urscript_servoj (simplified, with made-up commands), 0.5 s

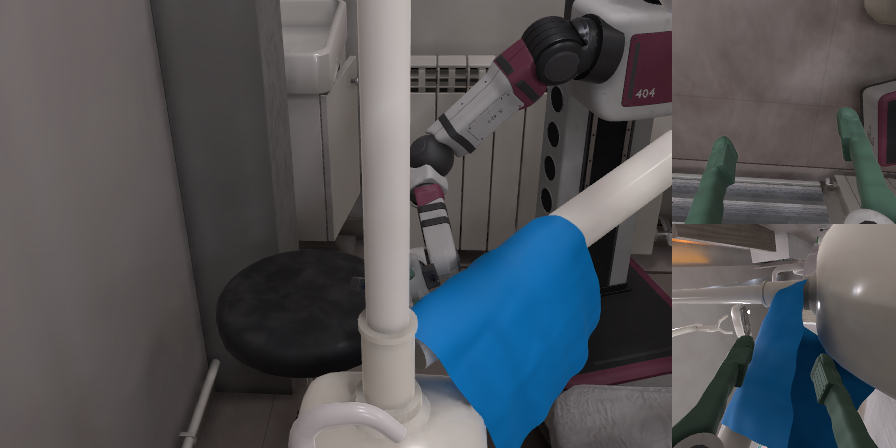R joints -15 47 85 60 41 -83, 416 -583 699, 89 -26 39, 44 21 -87, 60. L joints 31 66 74 62 -112 -7, 411 569 704, 0 0 -100, 0 -100 0, 100. Torso joints 474. Camera 1366 -892 1446, -83 18 -52, 23 97 -4
right: servoj([-0.2565, 0.8198, 1.4823, 1.0388, 0.7131, -1.4413])
right: rq_move(102)
left: servoj([0.5351, 1.1564, 1.2850, 1.0757, -1.9590, -0.1148])
left: rq_move(0)
set_torso([0.474])

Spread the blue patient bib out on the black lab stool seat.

right: servoj([-0.1112, 0.8326, 1.5185, 1.2740, 0.5561, -1.6419])
left: servoj([0.5339, 1.1564, 1.2860, 1.0761, -1.9583, -0.1142])
